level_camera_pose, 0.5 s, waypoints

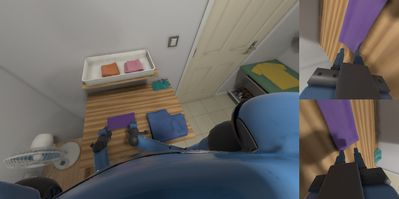R -130 802 288, -16 68 71, -4 -73 68, 31. L -339 806 239, -20 70 69, 32 71 -63, 32. Base. Camera 1629, 0 84 55, 100 0 0
R467701322484568571496427568031 L415701310480570569532571437032 B500500500

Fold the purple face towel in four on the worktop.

R473694324487579560514442580035 L411696311482583553561552440037
